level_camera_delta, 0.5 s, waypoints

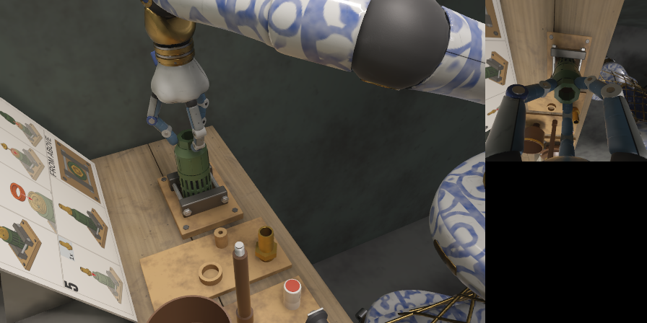R -115 425 597, 0 100 0, 100 0 0, 34, tips 0 -25 146, 23 10 147, -20 15 146. Base. Camera 580, -3 63 78, 100 5 0

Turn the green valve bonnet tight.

R501500501500558500484t500516493i474496489m514482490 B500500500
